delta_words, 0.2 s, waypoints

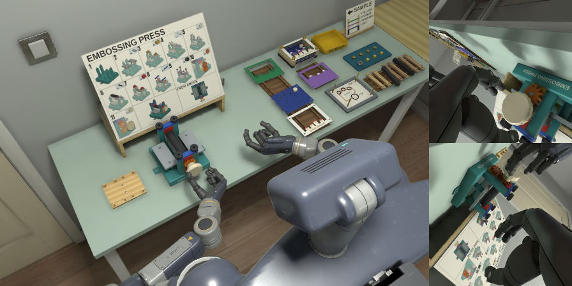R 134 974 763, -56 -1 83, -83 9 -55, 47, tips 15 15 124, 24 78 126, 7 78 125, -10 40 66, -21 39 59. L -46 1022 624, -51 0 86, -74 -50 -45, 66, tips 15 -5 124, 24 -86 126, 6 -87 126, -10 -42 60, -22 -40 54. Base. Camera 1124, 0 81 59, 100 0 0

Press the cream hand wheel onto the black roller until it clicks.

R right 0 tipaway 0 close 1t500500500i500501500m500500500r500500499l500500500 L right 25 up 36 near 1 close 1t500499500i500500500m500500500r500502503l501500504 B500500500
